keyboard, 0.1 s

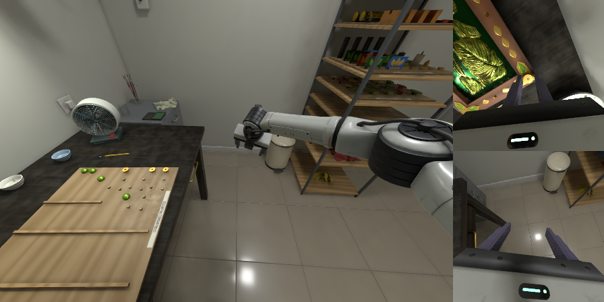R 104 440 525, 7 85 52, 93 14 -35, 96. L -818 468 -19, -1 100 0, -89 0 45, 32. Base. Camera 526, 0 65 76, 100 0 0

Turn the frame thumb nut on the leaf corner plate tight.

L> q11
